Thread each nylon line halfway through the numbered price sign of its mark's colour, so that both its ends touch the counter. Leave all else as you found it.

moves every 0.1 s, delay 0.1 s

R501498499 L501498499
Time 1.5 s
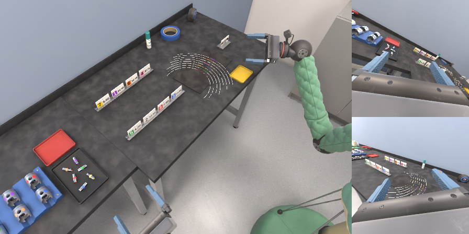C555 R577664453402507517513466593110e689756386 L470669292436507577572471563110e559697141

R500498499
R498498498500499500500
R494497495500498500500
R489495492501497500500
R483493489501496499500
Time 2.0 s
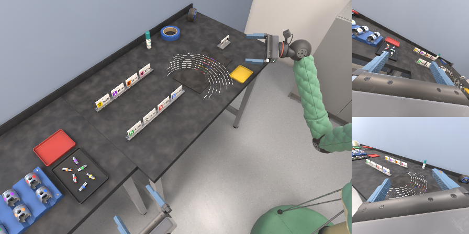C555 R575664452401507515512466593110e688755388 L470669292436507577572471563110e558697141

R478492487501494499500e483496515
R474490483501493498500e479495517
R471489480501492498500e477494519
R467488476502491498500e476492523 L501499499
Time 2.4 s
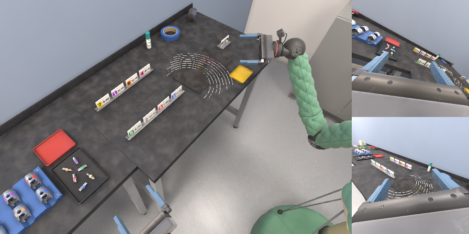C555 R565661446401509507503465593110e681753394 L470669292436507577572471563110e559697141

R464487473503490497500e473490526
R463486470503489496500e472488528
R463485467504489496500e470485529
R462486464505488495500e469483531
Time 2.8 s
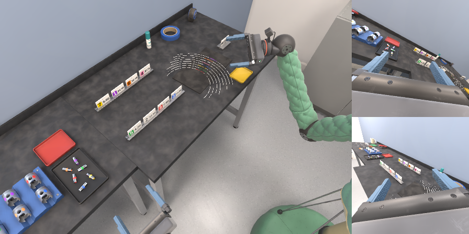C555 R550656435401513493488461591110e670748405 L470670292436507577572471563110e559697141

R462486461505488494500e467479533
R464487461506488493500e468476533
R466489460507488492500
R468490459508488492500
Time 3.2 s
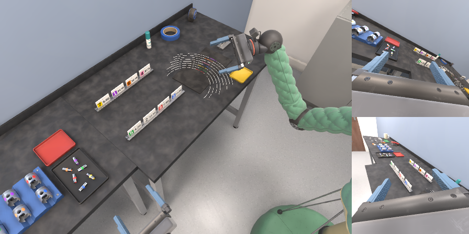C555 R534652419405523478470456585110e657739418 L470670292436507577572471563110e559697141

R470493459509489491500
R473496460510489490500
R477500464511490489500
R480503466513490488500
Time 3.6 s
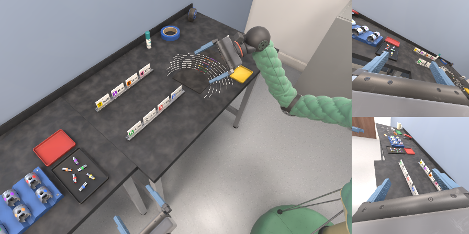C555 R522650403414539468451451572110e645726431 L470670292436507577572471563110e559697141

R484507470514491487500e475457533
R488510475514492486500e479456531
R492513481514493486500e481456528
R495514487514493486500e484457525
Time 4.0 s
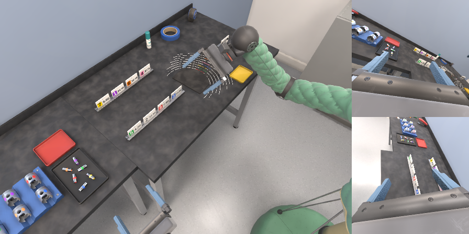C555 R515654392427561468434449555110e637708444 L470669292436507577572471563110e559697141

R499517493515494485500e487457524
R502517499515495485500e489456523
R505518505515497485500e493458521
R508518511514498485500e495460518
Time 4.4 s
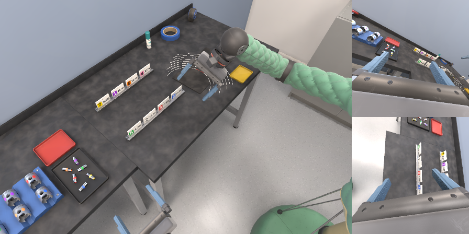C555 R515662390443580479420454539110e634690454 L470670292436507577572471563110e559697140

R511517516514499485500e497461516
R513516520513499485500e500464515
R515515524513500485500e502464514
R517513526512501486500e503468511
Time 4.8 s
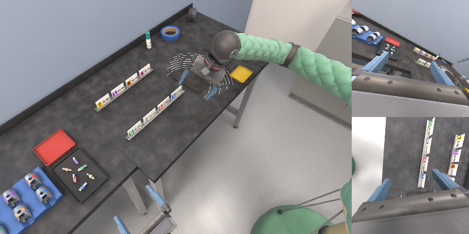C555 R519670397462592495411465530110e635673461 L470669292436507577572471563110e559697140

R520512529511502486500e506470510
R520510529510502487500e507472509
R521509531510503487500e508474508
R521508529509503488500e507479506
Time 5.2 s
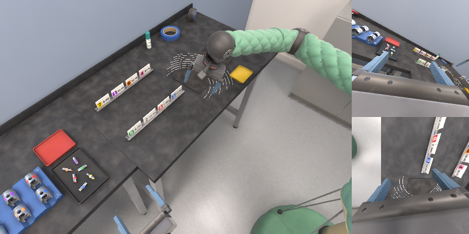C555 R526676410481597511406478528110e640660466 L470669292436507577572471563110e559697140

R522506528508504489500e507480505
R522505527507504490500e509483505
R521503525505503491500e507486503
R519503522504503491500e505491502
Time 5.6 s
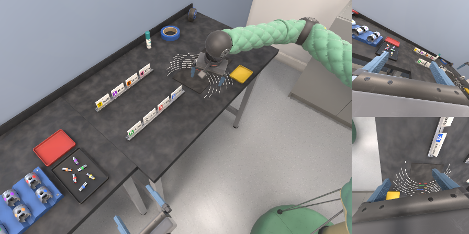C555 R534679422496597522406489531110e646651468 L470670292436507577572471563110e559697140

R517502519504503492500e504491502
R516501516504503494500e503492501
R513500513503502495500e502493501
R511500510502502496500
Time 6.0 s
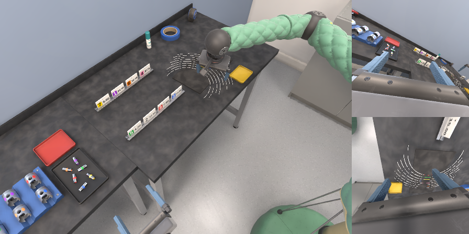C555 R541681430507596527406497534110e650646470 L470669292436507577572471563110e559697140

R508499507502501497500
R505499503
R502498501
hold
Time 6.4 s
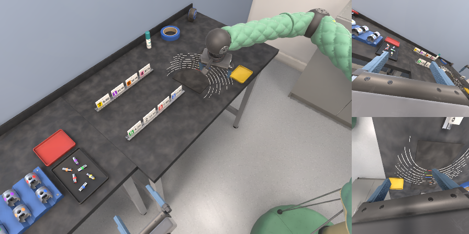C555 R543681433511595529406500535110e651646470 L470669292436507577572471563110e559697140

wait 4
R502497498
hold
R501497498
hold
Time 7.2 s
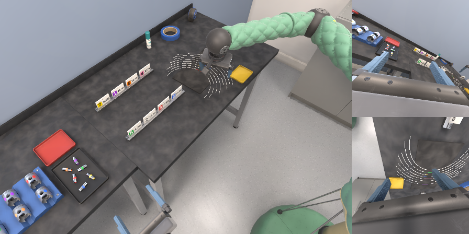C555 R544681432511595529406500535110e651646470 L470669292436507577572471563110e559697140

hold
R501502499500500500460
R502508498500500500460
R502517498500500500460
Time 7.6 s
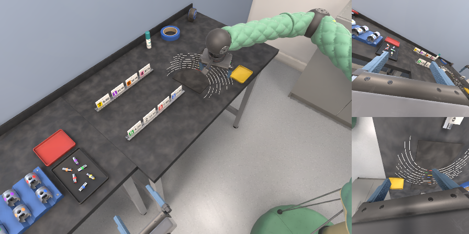C555 R544682432511595529406500535107e651646470 L470670292436507577572471563110e559697140

R502523497500500500460
R502530497500500500460
R502532497500500500460
R502531497500500500462
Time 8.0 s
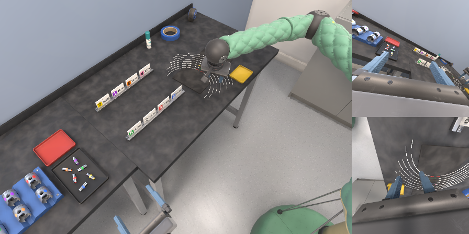C555 R544694432511595529407501536027e652648470 L470669292436507577572471563110e559697140

R502527497
R502520498
R502512498
R501505498
